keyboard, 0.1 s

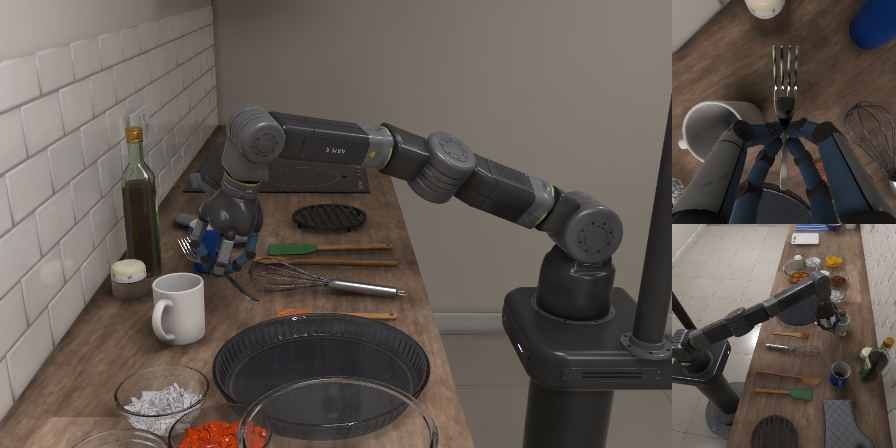R -196 466 1108, -30 94 15, 95 27 16, 10, tips 0 -12 146, 13 1 146, 1 13 145, -13 -1 146. Camera 563, 0 33 94, 100 -1 0

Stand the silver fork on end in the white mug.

> d1 r1 x10
